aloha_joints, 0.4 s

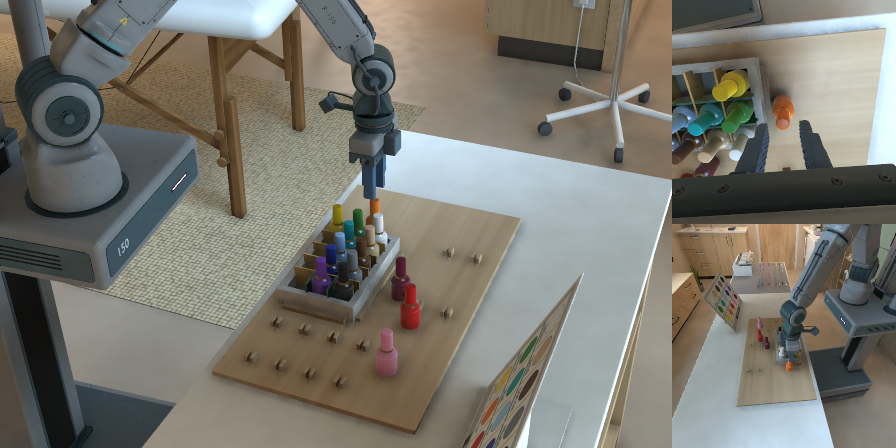R joints -44 43 -13 107 17 32 25, 477 274 115, 1 0 -100, 10 100 0, 32. Torso joints 532. Base. Camera 897 -1148 1043, -27 78 -56, 95 31 -3
[-0.763, 0.752, -0.234, 1.859, 0.291, 0.559, 0.441, 0.30, 0.532, 0.000, 0.000, 0.000]

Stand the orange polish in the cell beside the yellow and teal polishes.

[-0.748, 0.792, -0.217, 1.856, 0.301, 0.520, 0.430, 0.30, 0.532, 0.000, 0.000, 0.000]
